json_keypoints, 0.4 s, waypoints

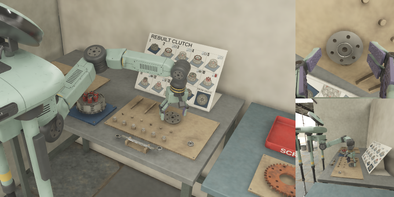R 722 -246 35, 11 14 -98, -76 64 1, 92. Base. Camera -301 -855 856, 68 50 -53, 61 -79 3
{"arm": {"points": [709.1, -262.9, 153.1, 764.7, -282.5, 34.5, 679.0, -210.3, 35.3]}, "base": [0.0, 0.0, 0.000]}

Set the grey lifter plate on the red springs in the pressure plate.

{"arm": {"points": [710.8, -261.5, 140.3, 766.5, -281.1, 21.8, 680.8, -209.0, 22.5]}}
